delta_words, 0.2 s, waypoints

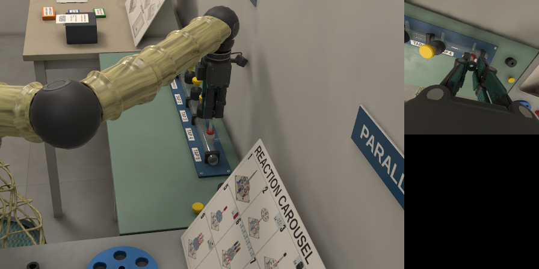R 74 729 1147, 0 100 0, 21 0 -98, 17. Camera 881, 4 58 82, 100 -7 0

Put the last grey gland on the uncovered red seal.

R down 3 tipaway 0 close 5
